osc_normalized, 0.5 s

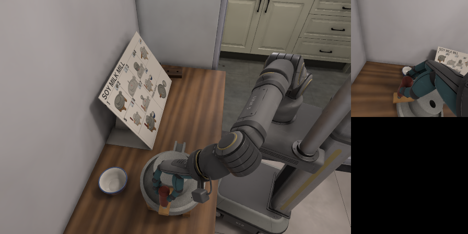R 279 572 247, 11 42 -90, 97 -26 0, 19, tips 12 21 104, 20 52 106, 5 53 105. Base. Camera 157 753 761, 29 -59 -75, -90 -43 -1

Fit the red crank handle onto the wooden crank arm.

[0.008, 0.009, -0.031, -0.036, 0.025, 0.000, 0.88, 0.000, 0.000, 0.000, 0.000, 0.000, 0.000, 0.000, 0.000, 0.000, 0.000, 0.000, 0.000]
